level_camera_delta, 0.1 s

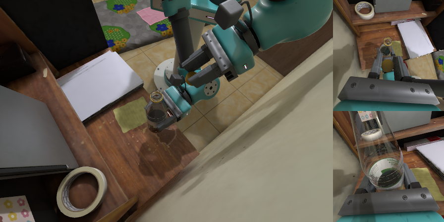R -11 424 177, -81 16 -56, -57 1 82, 60. L 73 251 209, -73 64 -22, -28 0 96, 31. Camera 1280, 5 90 43, 100 -6 0

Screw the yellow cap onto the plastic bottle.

R521503513500504500495 L500500500500500500494
